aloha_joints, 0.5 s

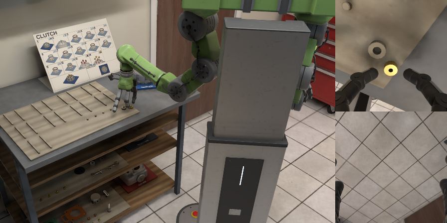R joints 20 -32 51 99 105 165 -6, 349 -297 85, 0 0 -100, 0 100 0, 126, tips 18 -74 147, 18 74 147, -18 74 147, -18 -74 147. L joints 58 -22 49 80 127 139 -126, 267 494 35, -1 0 -100, 96 -27 -1, 126, tips 18 98 131, 18 -104 128, -18 -25 147, -18 25 146. Torso joints 748. Base. Camera -1206 246 976, 83 3 -55, 6 -100 3
[1.006, -0.378, 0.863, 1.403, 2.213, 2.419, -2.201, 1.00, 0.018, 0.098, 0.131, 0.018, -0.104, 0.128, -0.018, -0.025, 0.147, -0.018, 0.025, 0.146, 0.356, -0.555, 0.891, 1.728, 1.829, 2.880, -0.098, 1.00, 0.018, -0.074, 0.147, 0.018, 0.074, 0.147, -0.018, 0.074, 0.147, -0.018, -0.074, 0.147, 0.748, 0.000, 0.000, 0.000]

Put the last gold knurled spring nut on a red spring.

[1.007, -0.367, 0.825, 1.408, 2.246, 2.373, -2.169, 1.00, 0.018, 0.098, 0.131, 0.018, -0.105, 0.126, -0.018, -0.025, 0.147, -0.018, 0.025, 0.147, 0.355, -0.555, 0.891, 1.728, 1.828, 2.880, -0.098, 1.00, 0.018, -0.074, 0.147, 0.018, 0.074, 0.147, -0.018, 0.074, 0.147, -0.018, -0.074, 0.147, 0.748, 0.000, 0.000, 0.000]
